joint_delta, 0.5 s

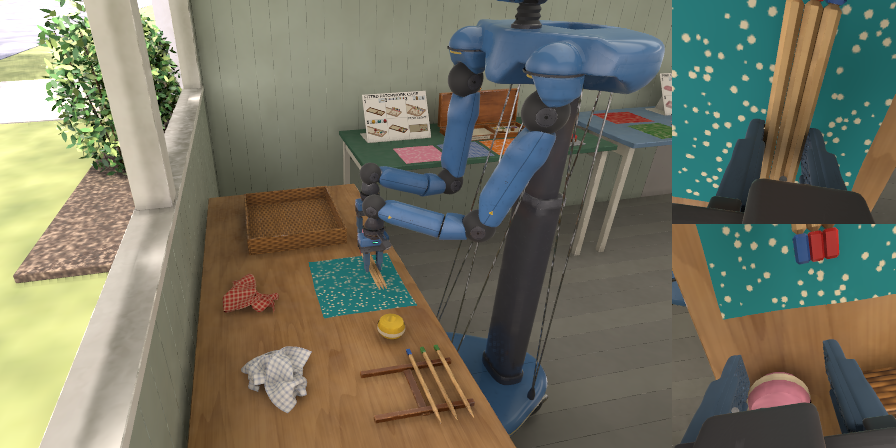R joints -4 -3 113 0 -109 -86, 410 -195 102, 0 0 -100, 100 -1 0, 60. L joints -32 13 87 0 -100 -59, 450 -14 65, 0 0 -100, -100 2 0, 31. Torso joints 754. Base. Camera 843 1220 929, -19 -86 -48, -97 22 -2

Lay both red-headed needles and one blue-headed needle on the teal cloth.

L487507433502562513498 B500500500
